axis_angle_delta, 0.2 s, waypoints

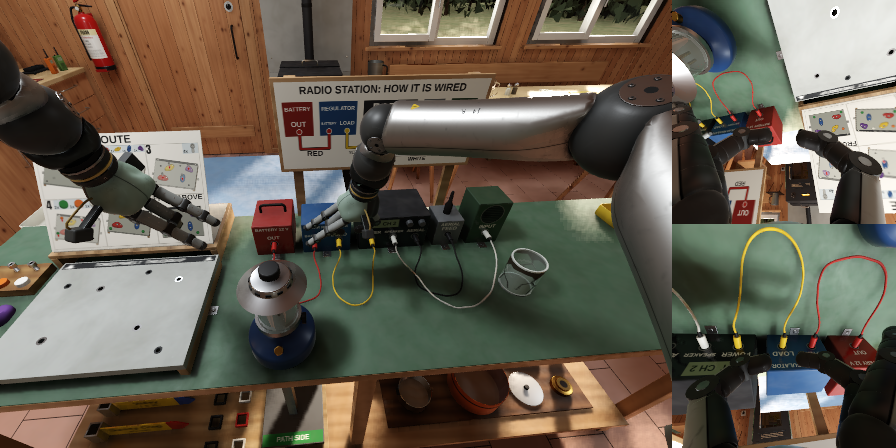R 664 -88 145, 24 14 -96, -17 98 10, 24, tips 0 -22 129, 23 103 129, 0 20 131, -23 100 131. L 567 271 278, 32 -12 -94, 36 93 1, 24, tips 0 22 129, 23 -101 131, 0 -20 131, -23 -103 129. Base. Camera 141 -7 614, 77 -7 -64, -9 -100 0

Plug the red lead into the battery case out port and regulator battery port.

right position: -5.6 -7.0 2.3; rotation: -0.67 -0.74 0.02 1.8; gripper: 2.5; thumb: 0.0 0.0 0.0; index: 0.0 0.0 0.0; middle: 0.0 0.0 0.0; ring: 0.0 0.3 -0.3
left position: 0.0 0.1 0.0; gripper: 2.5; thumb: 0.0 0.0 0.0; index: 0.0 -0.2 -0.2; middle: 0.0 0.0 0.0; ring: 0.0 0.1 0.1
base: 0.0 0.0 0.0
